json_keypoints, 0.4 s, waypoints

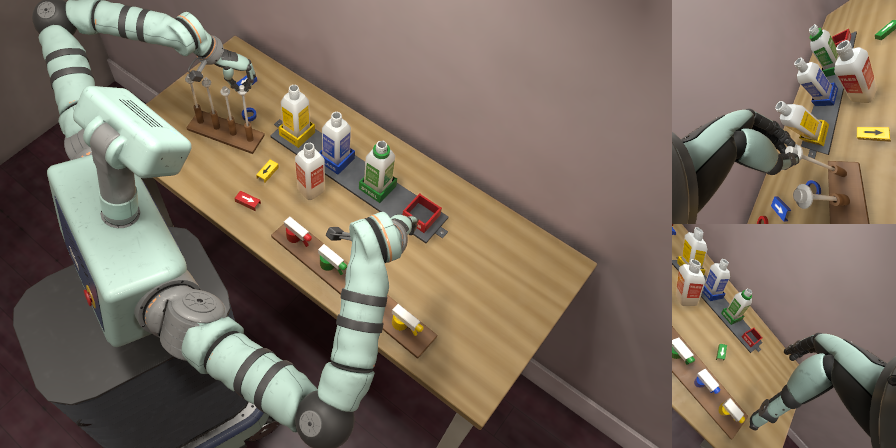R 471 -301 331, 0 0 -100, 91 42 0, 81, tips 13 -10 103, 18 89 104, 3 90 105. L 447 307 207, 0 0 -100, -97 26 0, 6, tips 13 -31 104, 20 -51 105, 6 -49 105. Base. Camera 75 -755 1385, 27 45 -85, 86 -51 0
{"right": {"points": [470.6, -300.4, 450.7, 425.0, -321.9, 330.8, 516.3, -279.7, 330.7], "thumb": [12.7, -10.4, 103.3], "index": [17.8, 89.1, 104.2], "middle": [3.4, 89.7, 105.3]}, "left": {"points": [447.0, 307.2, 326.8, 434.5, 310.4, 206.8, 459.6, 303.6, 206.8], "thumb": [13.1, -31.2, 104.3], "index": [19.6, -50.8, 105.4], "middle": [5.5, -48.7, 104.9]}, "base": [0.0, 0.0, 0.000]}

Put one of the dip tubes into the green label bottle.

{"right": {"points": [470.6, -300.8, 450.6, 424.9, -322.2, 330.7, 516.3, -280.0, 330.6], "thumb": [12.6, -10.3, 103.3], "index": [17.8, 89.0, 104.3], "middle": [3.4, 89.6, 105.3]}, "left": {"points": [447.2, 307.4, 405.8, 437.6, 309.8, 285.8, 456.9, 304.6, 285.8], "thumb": [13.7, -38.8, 101.7], "index": [18.9, -47.0, 104.4], "middle": [4.5, -44.3, 103.5]}}
